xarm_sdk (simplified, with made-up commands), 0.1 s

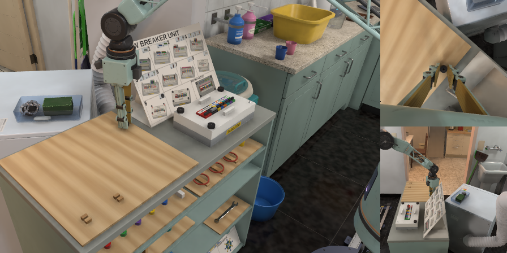R 883 412 869, 0 0 -100, 50 -87 0, 26. Base. Camera 84 1038 1511, 52 -65 -55, -75 -65 6
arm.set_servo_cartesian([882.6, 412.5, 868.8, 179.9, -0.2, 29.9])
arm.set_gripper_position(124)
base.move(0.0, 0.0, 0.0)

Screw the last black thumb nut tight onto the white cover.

arm.set_servo_cartesian([882.6, 412.5, 869.0, 179.9, -0.3, 29.9])
arm.set_gripper_position(52)
base.move(0.0, -0.2, 0.0)
